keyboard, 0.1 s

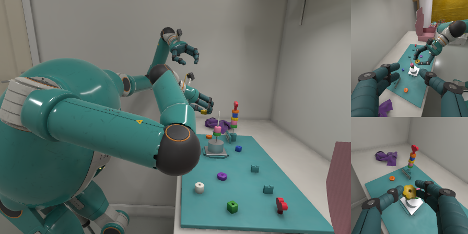R 110 173 738, 65 55 53, 72 -23 -66, 23, tips 0 -20 145, 12 19 146, -12 20 147. L 60 -1 903, 43 52 -74, -90 23 -36, 40, tips 0 29 146, 12 -28 147, -12 -28 147. Base. Camera 362, 0 27 96, 100 -2 0

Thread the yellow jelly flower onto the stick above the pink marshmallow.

R> d6 r5 s7 e2 x2 thumb 0 -1 0 middle 0 1 0 L> x1
